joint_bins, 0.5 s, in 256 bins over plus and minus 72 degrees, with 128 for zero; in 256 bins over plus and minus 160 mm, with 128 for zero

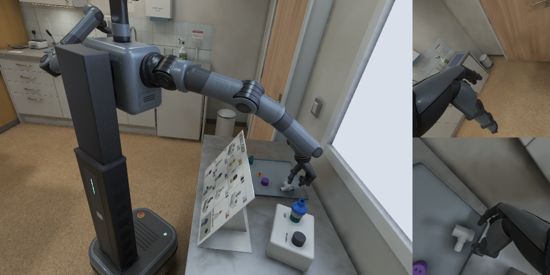R joints 33 85 -86 46 -57 34 -167, 401 -711 870, -24 18 -95, 57 -77 -29, 28, tips 17 16 123, 26 77 125, 6 44 75, -13 40 67. L joints -29 62 67 132 87 -96 11, 343 494 1264, 0 0 -100, -100 0 0, 96, tips 17 13 122, 29 -106 123, 6 -107 125, -18 -107 121. Torso joints 771. Base. Camera -500 -783 1526, 72 47 -50, 59 -81 8

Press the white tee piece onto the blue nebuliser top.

125 123 129 124 130 124 125 74 128 128 128 128 128 128 128 128 128 128 128 128 128 128 128 128 128 128 128 255 128 128 128 128 128 128 128 128 128 128 128 128 128 128 128 128
